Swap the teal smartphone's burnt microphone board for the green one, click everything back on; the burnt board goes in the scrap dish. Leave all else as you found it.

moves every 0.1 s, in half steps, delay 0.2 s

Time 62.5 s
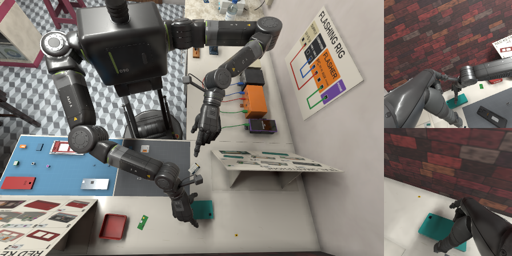C564 R522689250550587500503498400069t516491624i515605624m506544574r490541566l479539559e424648306 L516640304471585456495545589072t515512623i516395624m506457575r490460566l479461560e582606405

R498512501t500506501i500498501
R498526501t500504501i500496501
R498534501t500505501i500496501
R498528501i500496501
R498516501
hold
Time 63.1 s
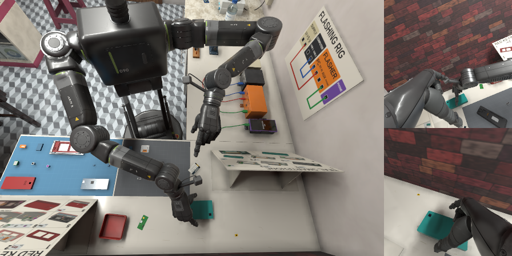C564 R522693250550587500503499400065t515492624i515602625m506544574r490541566l479539559e424650307 L516640304471585456495545589072t515512623i516395624m506457575r490460566l479461560e582606405

hold
hold
hold
R500510500500500498500
R503522497
R503530497
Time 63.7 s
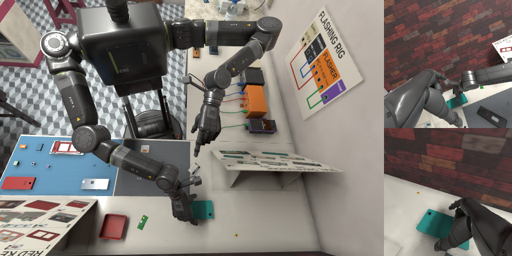C564 R523696250550587500503498400063t516494624i515599625m506544574r490541566l479539559e425651308 L516640304471585456495545589072t515512623i516395624m506457575r490460566l479461560e582606405

R501526496e513498505
R498520500e508494500
R496514499e506492500
R498506501e504496501
hold
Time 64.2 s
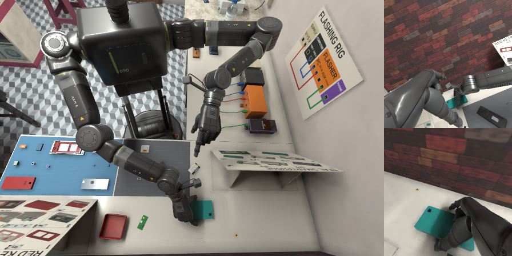C564 R523702249550586501503499400063t516494624i515599625m506544574r490541566l479539559e427651309 L516640304471585456495545589072t515512623i516395624m506457575r490460566l479461560e582606405

Rt499501500
hold
R498500501500500500500
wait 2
R498496501
Rt498500500
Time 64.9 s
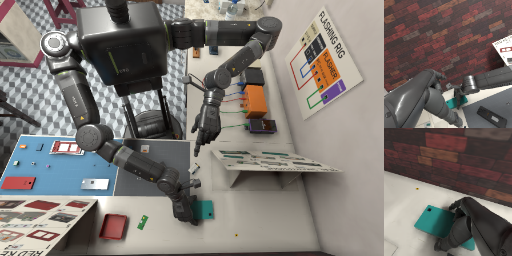C564 R523703250550586501503499400062t516494624i515599625m506544574r490541566l479539559e427651309 L516640304471585456495545589072t515512623i516395624m506457575r490460566l479461560e582606405

R498494500
Rt499500500e501492496
hold
Rt501500500
hold
Rt501505500i500495500
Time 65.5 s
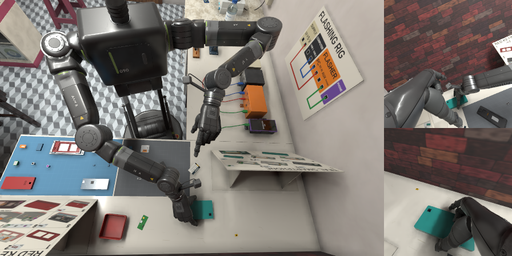C564 R523702249550586501503499400062t514494624i515599625m506544574r490541566l479539559e427650309 L516640304471585456495545589072t515512623i516395624m506457575r490460566l479461560e582606405

hold
Rt500505500i499496500
Rt500505500i500496500
Rt500505500i500496500
Rt500505500i500496500
Rt499500500i500496500
Rt500499500i500496500
Ri500496500
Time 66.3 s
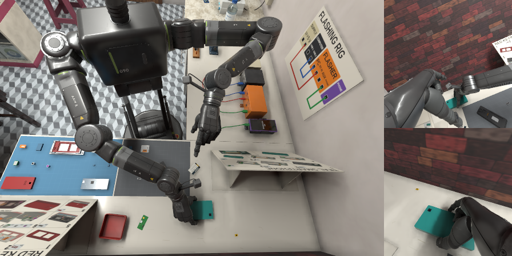C564 R523702249550586501503499400049t515503624i515590626m506544574r490541566l479539559e427650308 L516640304471585456495545589072t515512623i516395624m506457575r490460566l479461560e582606405

Rt500503500i500498500
Rt500512500i500491500m500500498r500500498l500500499
Rt501520500i501483500m500500497r500500497l501500497
Rt501521499i501480499m500500497
Rt501522498i502479498m500500497r500500497
Rm500500497r500500497l501500497
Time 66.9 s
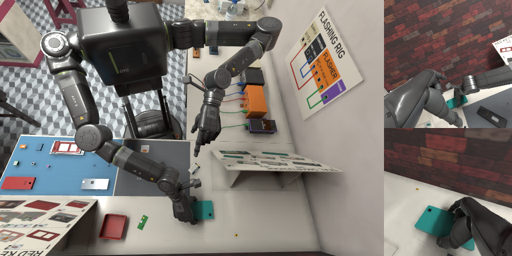C564 R523702249550586501503499400045t515505625i515587626m506544572r490541564l479539557e427650308 L516640304471585456495545589072t515512623i516395624m506457575r490460566l479461560e582606405

Rt501521499m500500497
Rm500500497r500500497
Rm500500497r500501497l500500498
R498494501
R498490501m500500497r500501497l500501498e499490498
R498482501e498486493
R498474501e498484493
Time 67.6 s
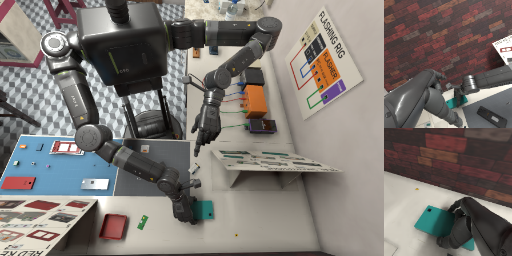C564 R523702249550586501503499400045t515505624i516586626m506544566r490541559l479539553e427650308 L516640304471585456495545589072t515512623i516395624m506457575r490460566l479461560e582606405

R498468501i501480498m500501498r499501499l500501499
R496466501
R496474501
hold
Rr500501499l500501500
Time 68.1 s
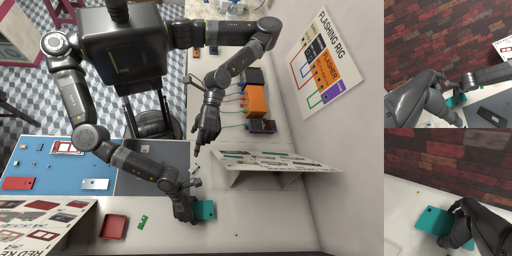C564 R523697250550586501503499400046t515505624i515586625m506545563r490542557l479541551e426646307 L516640304471585456495545589072t515512623i516395624m506457575r490460566l479461560e582606405

hold
hold
R494494500
R471490493500494500500
R442486484500490500500
R418484475500486500500
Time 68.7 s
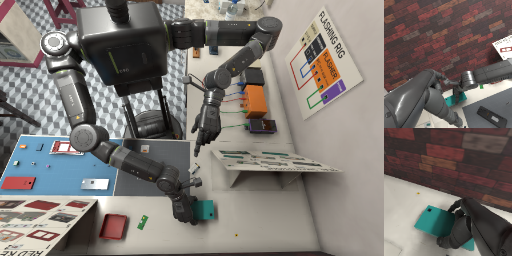C564 R523696250550586501503499400046t515505624i515586625m506545563r490543556l478542551e425646306 L516640304471585456495545589072t515512623i516395624m506457575r490460566l479461560e582606405

R409482475500482498500e405492468
R411482476500482498500e410488473
R421486478500484500500e422488483
R443508488500488500500e450502494
R467528494e475512502
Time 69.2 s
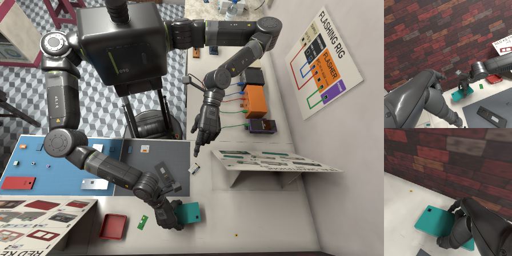C564 R506693245550586506515499401046t515505624i515586625m506545563r490543556l478542551e406645301 L516640304471585456495545589072t515512623i516395624m506457575r490460566l479461560e582606405

R484544498
R494540499
R498530501
R497522503
R498508501
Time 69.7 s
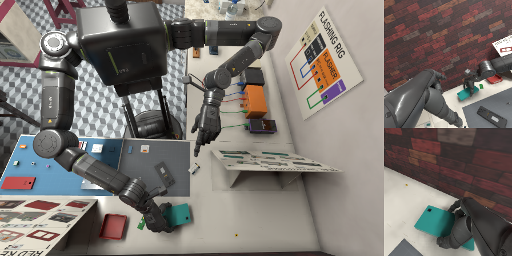C564 R498699243550586509520499402046t515505624i515586625m506545563r490543556l478542551e400648301 L516640304471585456495545589072t515512623i516395624m506457575r490460566l479461560e582606405

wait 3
R498500501500500500500t502522498
Rt502517499i501485499
Rt500506500i500495500
Rt500499500i500501500
Rt500498500i500501500
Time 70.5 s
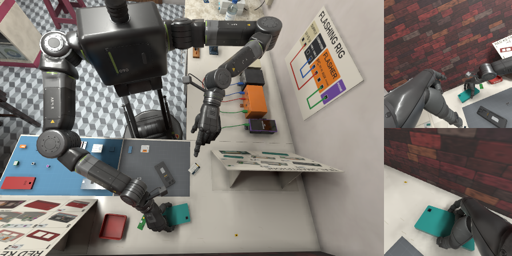C564 R498702244550586509520499402047t516504624i515587625m506545563r490543556l478542551e400649302 L516640304471585456495545589072t515512623i516395624m506457575r490460566l479461560e582606405

Rt499498500i500501500
Rt499498500i500502500
Rt499494500i500507500m500500502r500499501l500499501
Rt499491500i500509500m500499506r500499502
Rt499490500r500498506l501498505
Rt499493499i500503500m500500506r500499504l501499504
Rt500497499m500500506r500498504l501498504
Rt500503500r500498503l501499503
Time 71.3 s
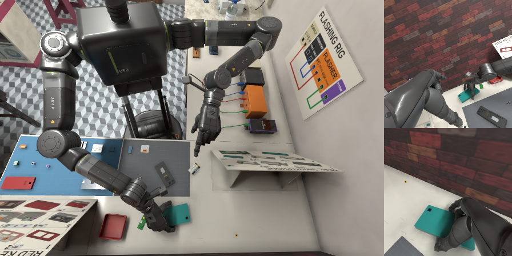C564 R498703244550586509520499402063t515493624i515598625m506544568r490541560l478540554e400649302 L516640304471585456495545589072t515512623i516395624m506457575r490460566l479461560e582606405

Rt500504501r500499503
Rt500504501m500500501
Rt500503500m500500501r500500502l500500502
Rt500503500r500500502
R490494498t500501500i500501500 L494508490502500500500t500495501i500504501
R477486494r500501501 L489524468505498503500
R463482491 L483542444510498509500t500496501i500504501
